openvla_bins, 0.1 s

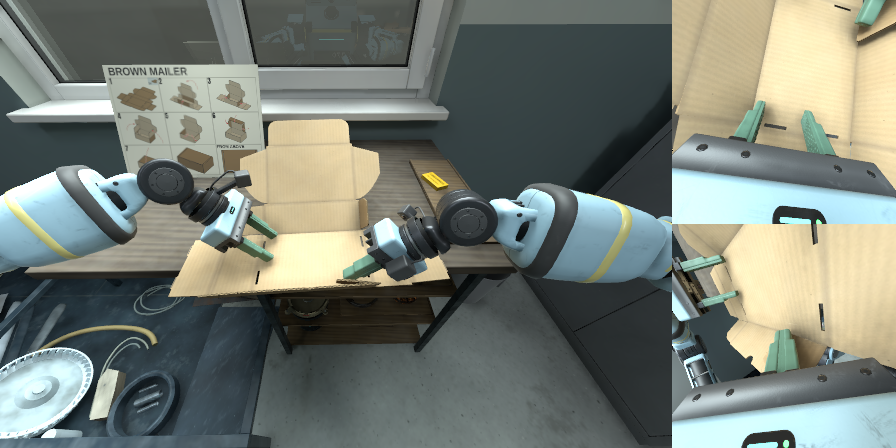R 27 92 413, -75 50 44, 66 50 55, 0. L -145 44 480, 59 54 59, 5 71 -70, 52. Base. Head 0 45. Camera 1148, 0 -71 -71

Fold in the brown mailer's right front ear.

142 120 129 128 128 128 0 128 128 128 128 128 128 120 128 128 128 128 128
